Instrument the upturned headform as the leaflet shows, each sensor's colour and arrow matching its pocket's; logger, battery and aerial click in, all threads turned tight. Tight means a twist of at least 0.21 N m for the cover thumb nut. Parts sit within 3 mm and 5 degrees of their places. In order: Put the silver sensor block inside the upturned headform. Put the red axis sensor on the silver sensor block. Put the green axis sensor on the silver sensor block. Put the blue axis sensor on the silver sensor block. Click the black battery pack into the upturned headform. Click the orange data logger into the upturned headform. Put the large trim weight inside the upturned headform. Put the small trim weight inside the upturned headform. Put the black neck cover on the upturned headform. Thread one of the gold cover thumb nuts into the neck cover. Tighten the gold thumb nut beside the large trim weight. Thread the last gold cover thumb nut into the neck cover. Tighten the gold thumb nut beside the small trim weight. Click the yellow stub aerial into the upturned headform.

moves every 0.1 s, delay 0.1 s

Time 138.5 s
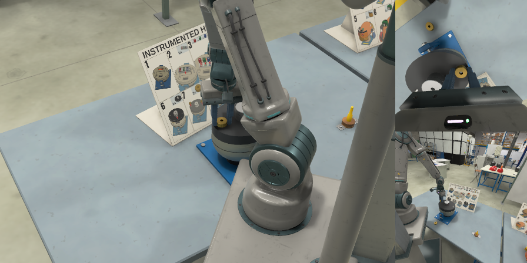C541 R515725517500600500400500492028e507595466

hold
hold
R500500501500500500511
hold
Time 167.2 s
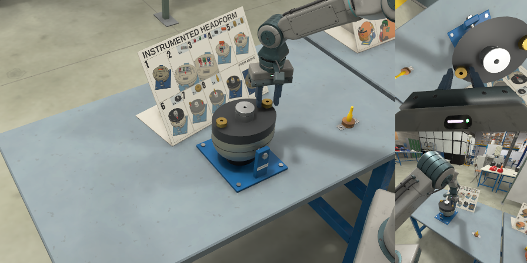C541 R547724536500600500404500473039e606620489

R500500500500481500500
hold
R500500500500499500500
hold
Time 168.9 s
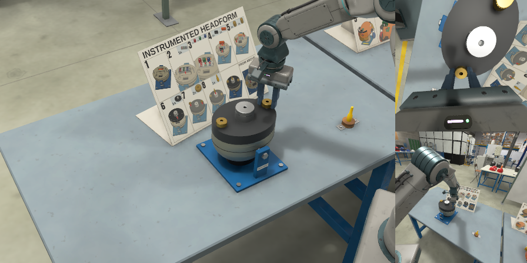C541 R547725536500600500416500554029e601617486

R501500500501556500500
R501500500501556500500
R501499500500556500500
R501499500500556500500
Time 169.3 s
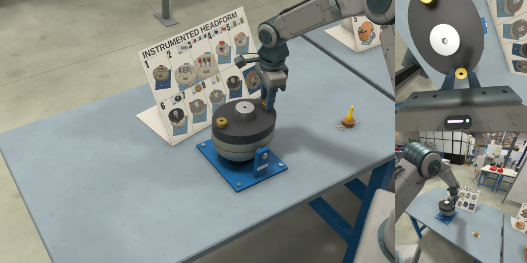C541 R547725536500600500483500599029e594615482

R501499499501556500500
R501499499500556500500
R501499499500557500500
R501499499500557499500
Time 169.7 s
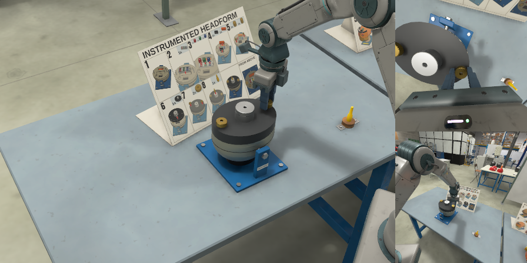C541 R547725536499600500562500578029e588613478

R501499499500556499500e486499492
R501499499500556500500
R501499499500556500500
R501499499500556500500
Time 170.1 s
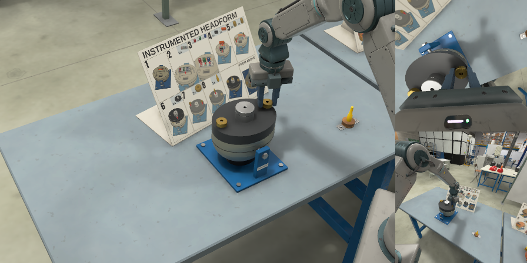C541 R547725536500600500600500505029e581613474

R500499499500556500500
R500499499500556500500
R500499499500556500500
R500499499500556500500
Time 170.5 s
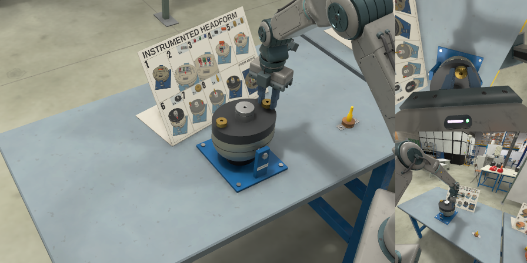C541 R547725536500600500571500429029e574614470

R500499499500556500500
R500499499500556500500
R499499500500556500500
R499499500500556500500
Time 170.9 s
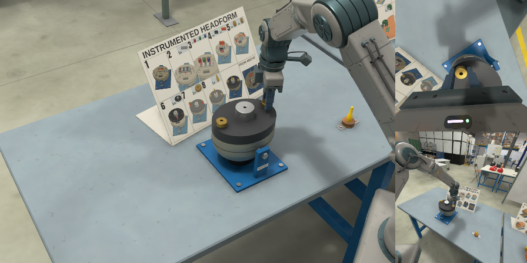C541 R547725536500600500495500400029e567616467

R499499500501556500500
R499499500501557500500
R499499500500555500500
R499499500500546500500
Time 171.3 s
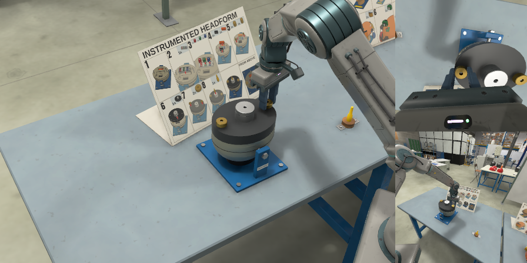C541 R547725536500600500422500438029e559619463

R499499500501534500500e493504496
R500499501501518500500
R500499501500506500500
hold
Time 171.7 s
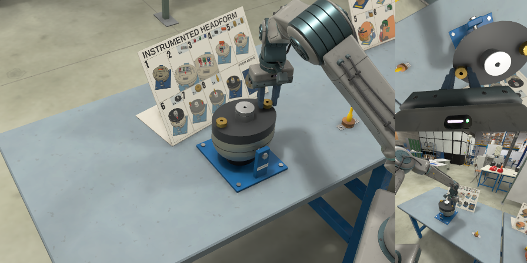C541 R547725536500600500403500475029e555621461

hold
R499499500500500500510
hold
R500500500500495500500
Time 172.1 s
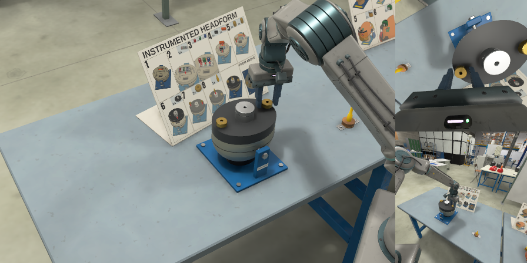C541 R547725536500600500403500475039e555621461

R501500500500475500500
R502500500500453500500
R502500500500442500500
R500500500500440500500
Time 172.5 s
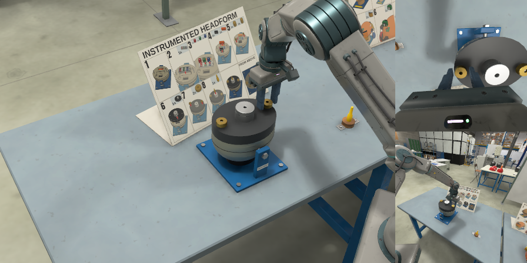C541 R547725536500600500425500434039e558619462

R500500500500440500500
R500500500500440500500
R500500500500441500500
R500499500500441500500
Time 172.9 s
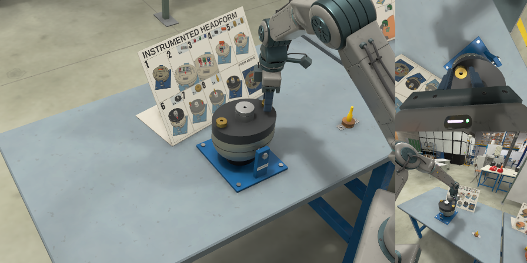C541 R547725536500600500505500400039e566616466

R500500499500440500500
R501500499500440500500
R500500500499441499500
R500500500499441499500
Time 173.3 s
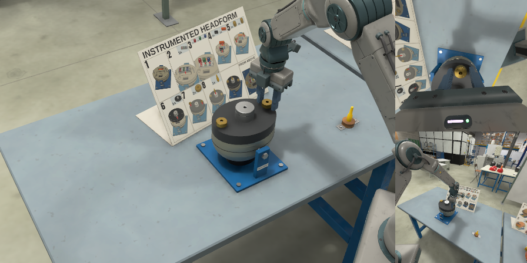C541 R547725536500600500581500441039e573614470

R500500500500440500500
R500500500500440500500
R500499500499441500500
R500500500499441500500e520501512
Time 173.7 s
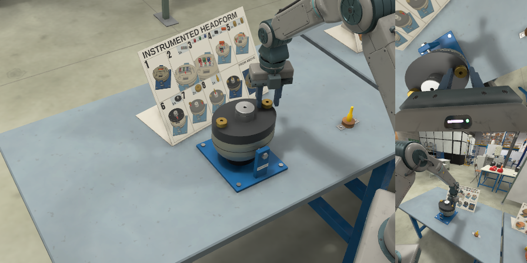C541 R547725536500600500597500526039e580613474

R501500500500440500500
R501500500500440500500
R499500500500441500500
R499500500499441500500
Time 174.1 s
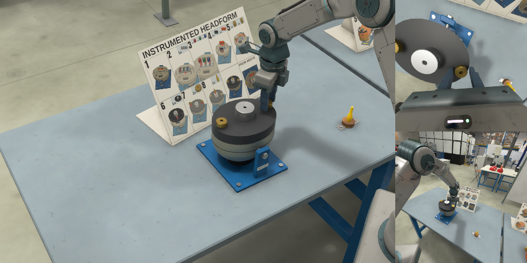C541 R547725536500600500541500591039e588613478

R500500500499440500500
R501500500500440500500
R500500500500441500500
R500500500500441500500
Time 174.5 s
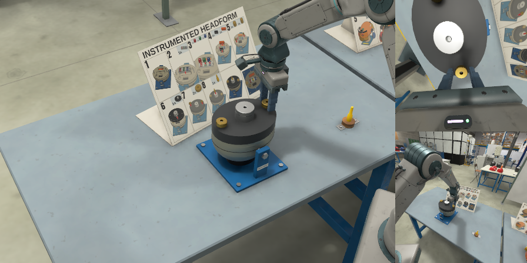C541 R547725536500600500455500589039e595615482

R500501500500440500500e519508512
R500501499500440500500
R500500500499441500500
R500500500499443500500
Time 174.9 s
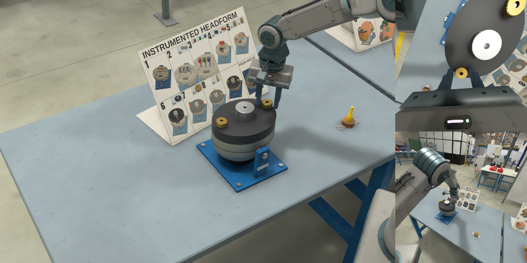C541 R547725536500600500402500521039e603618487

R500500500500452500500
R500500500500464500500
R499500500500480500500
R500500500500493500500
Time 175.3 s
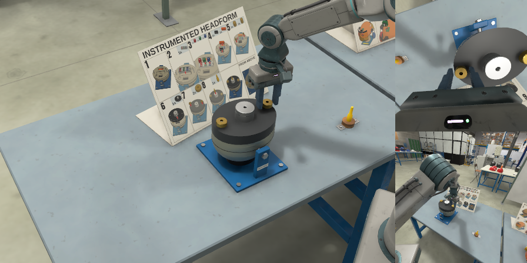C541 R547725536500600500409500458039e608621490

hold
hold
R500500500500500500461
hold
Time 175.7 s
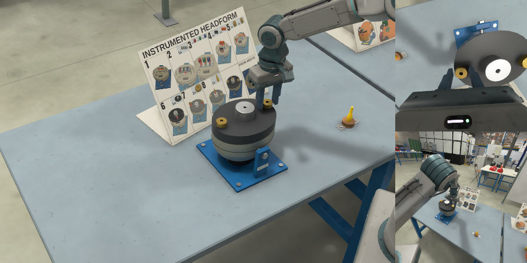C541 R547725536500600500410500456039e609622491

hold
hold
R500500500500505500500
R500500500500525500500
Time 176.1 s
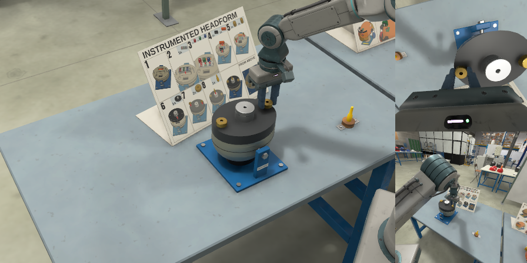C541 R547725536500600500410500456028e609622491

R500500500500547500500
R500500500500558500500
R500500500501560500500
R500500500501560500500
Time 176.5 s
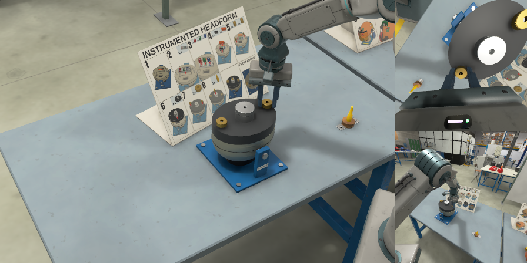C541 R547725536500600500403500524028e604619488

R501500500501559500500e486493491
R501500500501559500500
R501500500500560500500
R501500500500560500500
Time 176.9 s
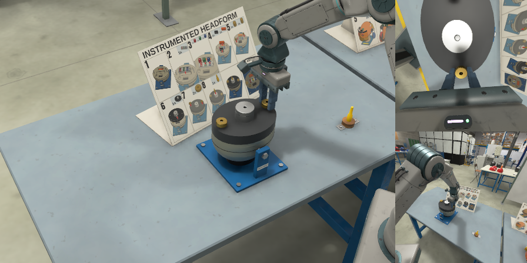C541 R547725536500600500457500590028e597616484

R501500499501560500500
R501500499501560499500
R501500499500560499500
R501500499500560500500
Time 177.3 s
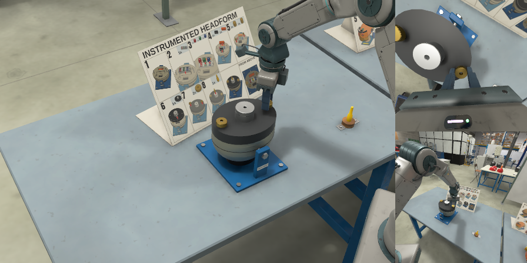C541 R547725536500600500543500590028e590614479

R501500499500560500500
R501500499500560500500
R501500499500560500500
R501500499500559500500
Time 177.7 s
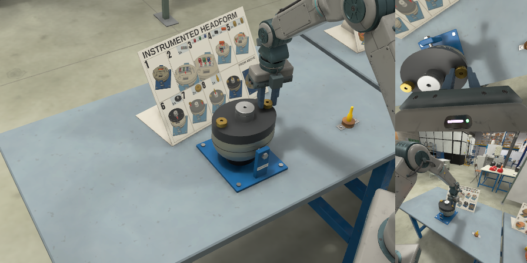C541 R547725536499600500598501522028e582613475

R501500499500559500500
R500500499500560500500
R500500499500560500500e485502491
R500500499500560500500
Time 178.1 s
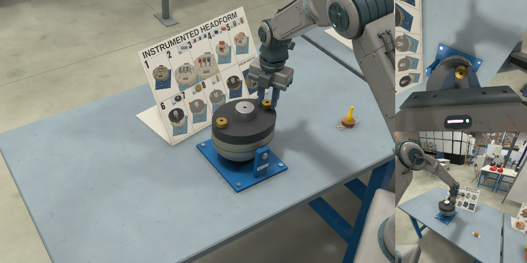C541 R547725536500600500579500438028e574614471

R500499499500560500500
R500499499500560500500
R500500499500559500500
R500499499500559500500
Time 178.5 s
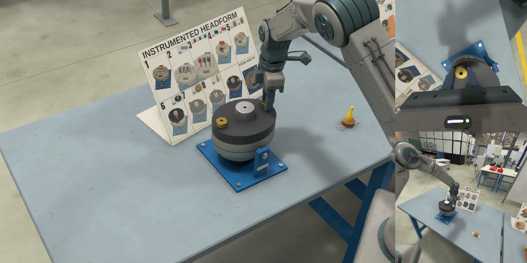C541 R547725536499600500501500400028e567615467

R500499500500560499500
R500499500500560500500
R500499500500558500500
R500499500500549500500
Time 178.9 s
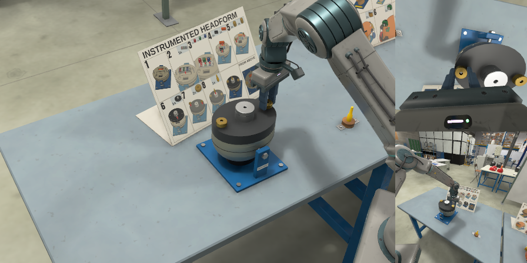C541 R547726536500600500423500436028e559619463

R500499500500536500500
R500499500500520500500
hold
hold
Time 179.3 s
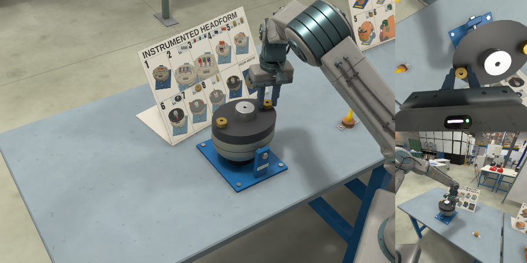C541 R547726536500600500403500476028e555622461

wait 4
R500498500
hold
hold
R500498500500500500511
hold
hold
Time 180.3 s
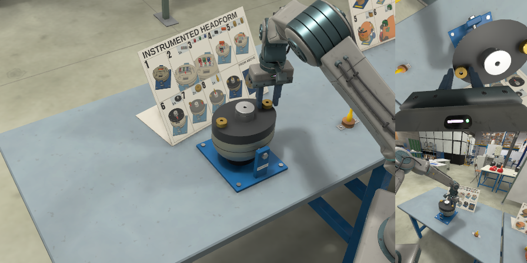C541 R547725536500600500403500476039e555622461

hold
R500501500500487499500
R501501500500464499500
R501500500500447500500
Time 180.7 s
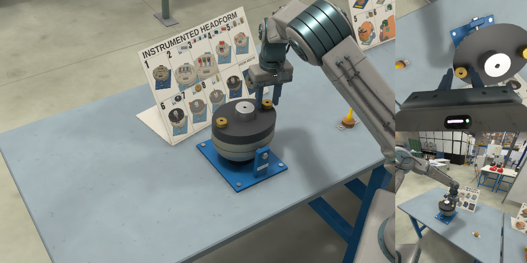C541 R547725536500600500407500462039e555621461

R501499500500442500500
R500499500500442500500e521489510
R500500499500441500500
R500500500500441500500
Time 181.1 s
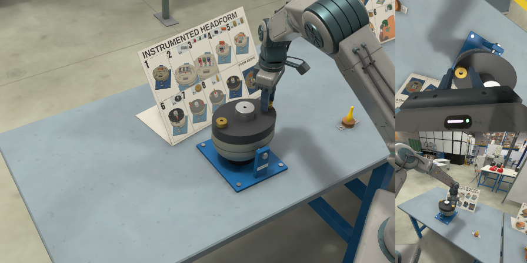C541 R547725536500600500468500405039e562617464

R500500500499442500500
R500500500499442500500
R500500500500442500500
R500499500500441500500
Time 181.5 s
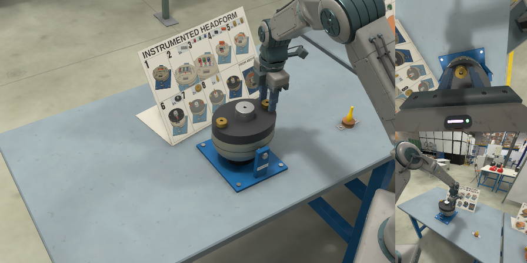C541 R547725536500600500552500415039e570615468

R500500500500441500500
R500500500499442500500
R500500500499442499500
R500500500500442500500
